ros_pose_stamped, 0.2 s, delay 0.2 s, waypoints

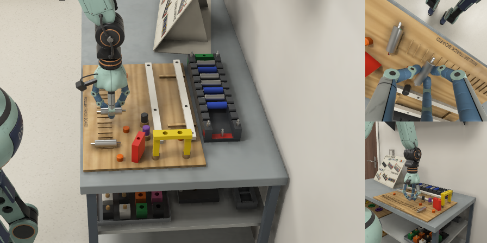R 354 13 922, 0 1 -100, -3 100 1, 20, tips 0 -21 146, 13 10 145, -13 10 145. Base. Camera 340 -1303 1951, 13 77 -63, 99 -11 6
pose: {position: {x: 0.3540, y: 0.0127, z: 0.9222}, orientation: {x: -0.013, y: 1.000, z: 0.005, w: 0.000}}
gripper: {position: 0.0201}
thumb: {thumb_x: 0.0000, thumb_y: -0.0209, thumb_z: 0.1464}
index: {index_x: 0.0135, index_y: 0.0102, index_z: 0.1445}
middle: {middle_x: -0.0128, middle_y: 0.0101, middle_z: 0.1447}
base: {forward: 0.0000, left: 0.0000, turn_left: 0.000}

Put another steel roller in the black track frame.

pose: {position: {x: 0.4644, y: 0.0102, z: 0.9422}, orientation: {x: -0.009, y: 1.000, z: 0.002, w: 0.000}}
gripper: {position: 0.0032}
thumb: {thumb_x: 0.0000, thumb_y: -0.0121, thumb_z: 0.1431}
index: {index_x: 0.0088, index_y: 0.0048, index_z: 0.1413}
middle: {middle_x: -0.0092, middle_y: 0.0038, middle_z: 0.1421}
base: {forward: 0.0000, left: 0.0003, turn_left: 0.000}
